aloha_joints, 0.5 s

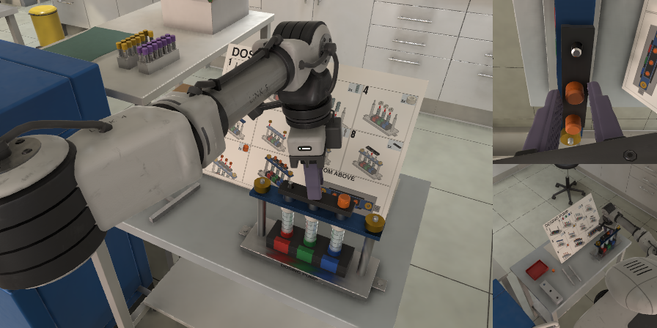R joints 92 100 -90 88 90 -88 70, 632 -449 173, 4 -17 -98, 96 29 -1, 27. Torso joints 689. Base. Camera 167 -597 579, 68 41 -61, 50 -86 -1
[1.599, 1.746, -1.564, 1.542, 1.573, -1.532, 1.223, 0.24, 0.689, 0.000, 0.000, 0.000]

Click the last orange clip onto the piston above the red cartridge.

[1.564, 1.772, -1.523, 1.639, 1.633, -1.559, 1.210, 0.24, 0.689, 0.000, 0.000, 0.000]
